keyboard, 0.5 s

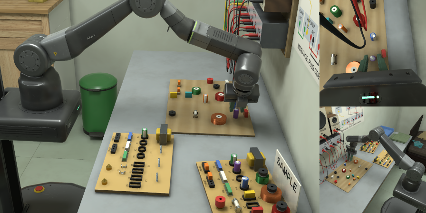R 276 688 1330, 1 86 52, 100 0 -3, 27. Base. Camera 735, 0 46 89, 100 -1 0

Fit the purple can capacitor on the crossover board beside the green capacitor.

> f9 w1
